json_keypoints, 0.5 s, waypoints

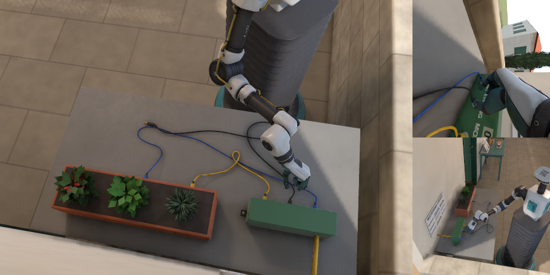R 510 -418 889, 38 -46 -80, 77 64 0, 15, tips 15 26 124, 15 68 125, 7 44 74, -10 40 66, -21 40 59. Base. Camera 540 -789 2075, -30 20 -93, 64 77 -4
{"arm": {"points": [464.2, -363.1, 985.9, 496.5, -428.9, 889.3, 523.4, -406.5, 889.4], "thumb": [15.0, 25.7, 124.2], "index": [15.2, 68.0, 125.2], "middle": [6.5, 43.6, 74.2], "ring": [-10.1, 40.4, 66.1], "little": [-21.4, 39.5, 59.1]}, "base": [0.0, 0.0, 0.000]}

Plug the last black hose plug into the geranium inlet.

{"arm": {"points": [447.0, -344.1, 1005.8, 479.2, -409.8, 909.1, 505.8, -387.6, 909.1], "thumb": [14.9, 25.6, 124.2], "index": [15.1, 67.6, 125.2], "middle": [6.5, 43.8, 74.3], "ring": [-10.1, 40.4, 66.2], "little": [-21.2, 39.6, 59.1]}}
